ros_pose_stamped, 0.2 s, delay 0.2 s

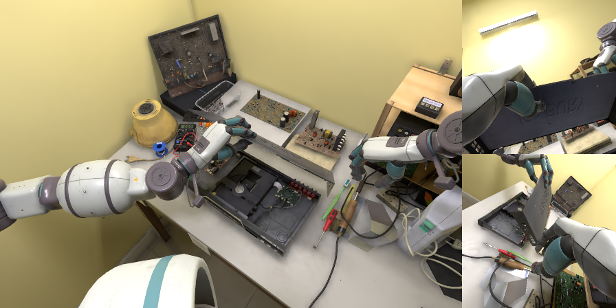R 425 -638 933, 0 0 -100, 73 68 0, 30, tips 21 33 153, 30 83 155, 6 84 155. L 582 -348 989, 38 -79 -48, -33 37 -87, 0, tips 25 -48 153, 29 -67 155, 6 -66 153. Camera 67 -283 1589, 61 -1 -79, -14 -99 -9
right_pose: {position: {x: 0.4252, y: -0.6379, z: 0.9325}, orientation: {x: 0.399, y: 0.917, z: 0.001, w: 0.001}}
right_gripper: {position: 0.0301}
right_thumb: {thumb_x: 0.0214, thumb_y: 0.0328, thumb_z: 0.1531}
right_index: {index_x: 0.0302, index_y: 0.0827, index_z: 0.1545}
right_middle: {middle_x: 0.0059, middle_y: 0.0838, middle_z: 0.1549}
left_pose: {position: {x: 0.5822, y: -0.3484, z: 0.9889}, orientation: {x: -0.248, y: 0.825, z: -0.502, w: 0.078}}
left_gripper: {position: 0.0000}
left_thumb: {thumb_x: 0.0245, thumb_y: -0.0484, thumb_z: 0.1528}
left_index: {index_x: 0.0285, index_y: -0.0667, index_z: 0.1552}
left_middle: {middle_x: 0.0055, middle_y: -0.0661, middle_z: 0.1531}

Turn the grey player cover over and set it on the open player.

right_pose: {position: {x: 0.4251, y: -0.6378, z: 0.9330}, orientation: {x: 0.399, y: 0.917, z: 0.001, w: 0.001}}
right_thumb: {thumb_x: 0.0216, thumb_y: 0.0331, thumb_z: 0.1532}
right_index: {index_x: 0.0302, index_y: 0.0830, index_z: 0.1546}
left_pose: {position: {x: 0.5869, y: -0.3440, z: 0.9905}, orientation: {x: -0.213, y: 0.827, z: -0.520, w: 0.022}}
left_gripper: {position: 0.0006}
left_thumb: {thumb_x: 0.0304, thumb_y: -0.0763, thumb_z: 0.1408}
left_index: {index_x: 0.0287, index_y: -0.0465, index_z: 0.1463}
left_middle: {middle_x: 0.0062, middle_y: -0.0591, middle_z: 0.1492}
